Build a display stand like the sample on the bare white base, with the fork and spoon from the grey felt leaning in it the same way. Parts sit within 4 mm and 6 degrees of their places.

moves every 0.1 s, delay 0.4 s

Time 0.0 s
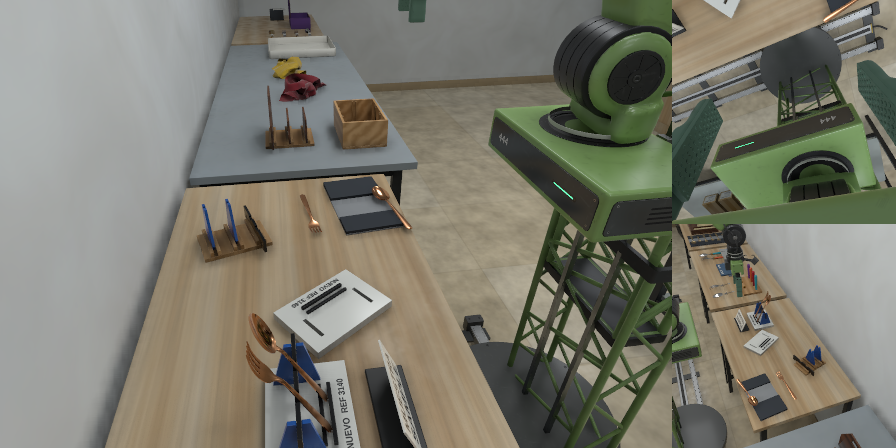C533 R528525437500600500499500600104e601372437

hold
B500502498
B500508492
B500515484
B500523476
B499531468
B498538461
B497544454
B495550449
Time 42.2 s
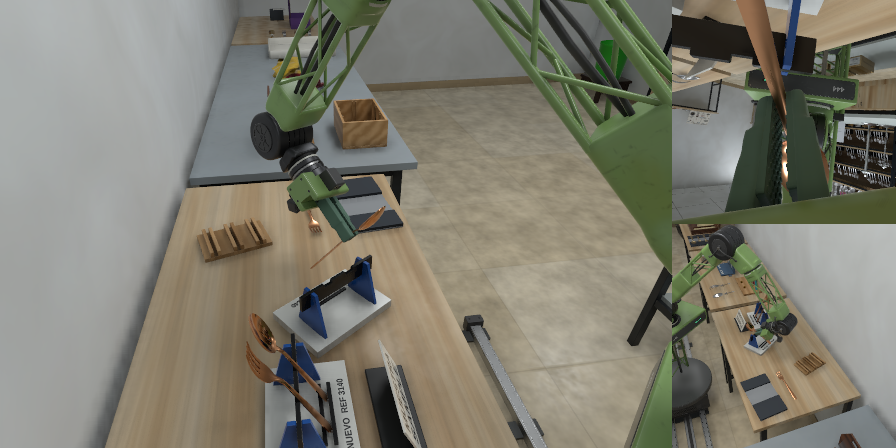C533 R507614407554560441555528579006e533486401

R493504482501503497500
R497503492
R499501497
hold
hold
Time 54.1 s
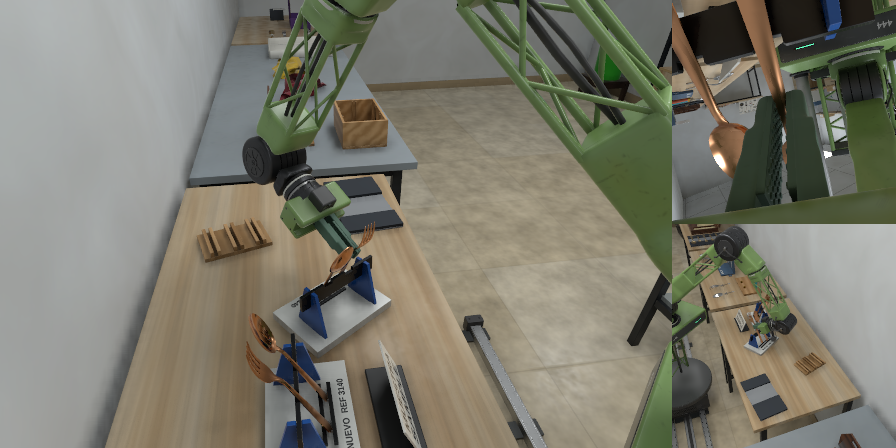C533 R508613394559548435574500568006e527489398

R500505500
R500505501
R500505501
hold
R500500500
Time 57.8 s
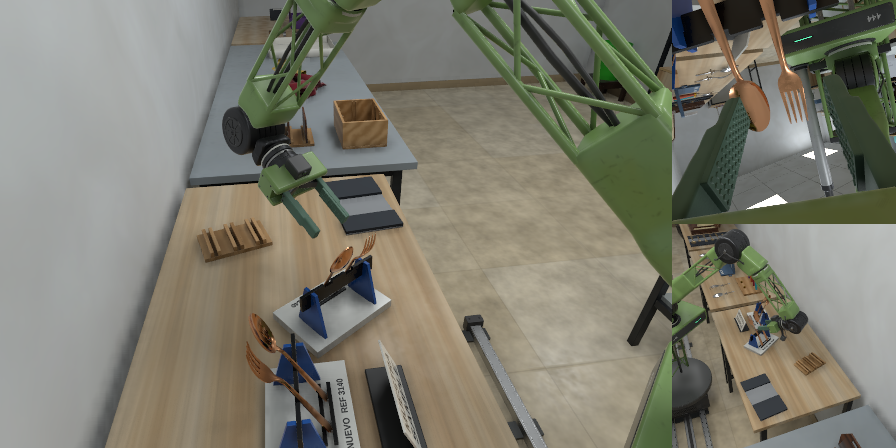C533 R498604406559548435574499567055e527491401

done
